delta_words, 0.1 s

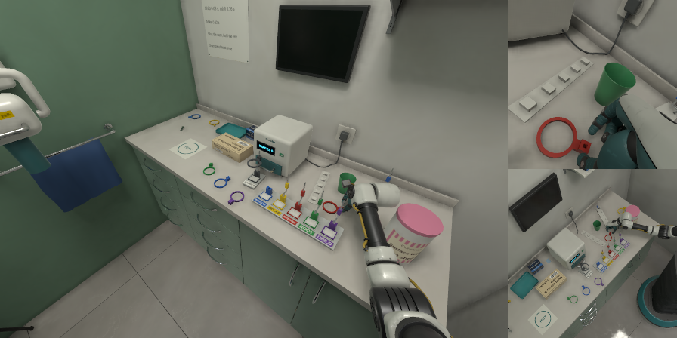R 362 635 536, -23 97 7, 33 1 94, 16, tips 15 25 124, 15 69 125, 6 44 74, -10 40 66, -22 39 59. Base. Camera 669, 0 64 77, 100 0 0

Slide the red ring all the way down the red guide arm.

R down 13 tipaway 0 open 1t500500500i500500500m500500500r500500500l500500499 B500500500
